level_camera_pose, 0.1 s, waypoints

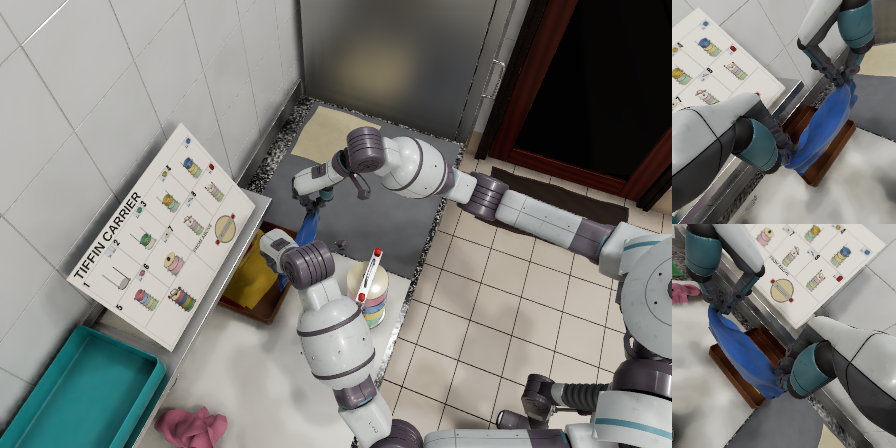R -63 1185 761, -8 100 3, -100 -8 0, 0, tips 19 44 152, 30 58 153, 7 61 155. L -133 1188 593, -8 100 3, 67 8 -74, 0, tips 21 -45 152, 31 -59 154, 6 -58 153. Base. Camera 1519, 0 86 51, 100 0 0
R484796440492600503400492500000t500500500i500500500m500500500 L467797398492600503567508426000t500500500i500500500m500500500 B500500500

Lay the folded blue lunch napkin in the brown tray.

R485808440492600503400492500001t505521492i499487494m500492495 L467808397t503479493i497514494m500504497
